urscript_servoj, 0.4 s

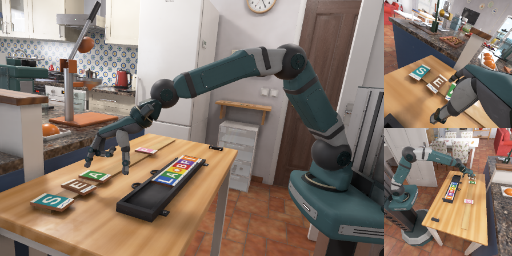R joints -14 33 82 24 30, 722 198 62, 6 32 -94, 99 -16 1, 61, tips 15 -5 125, 15 99 125, 6 44 74. Torso joints 480. Camera 512 761 308, 1 -98 -22, -99 -3 10
servoj([-0.2472, 0.5722, 1.4323, 0.4163, 0.5191])
rq_move(93)
set_thumb([0.015, -0.005, 0.125])
set_index([0.015, 0.099, 0.125])
set_middle([0.006, 0.044, 0.074])
set_torso([0.480])

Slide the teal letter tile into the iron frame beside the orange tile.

servoj([-0.3153, 0.8284, 1.0225, 0.5367, 0.6210])
rq_move(92)
set_middle([0.006, 0.044, 0.073])
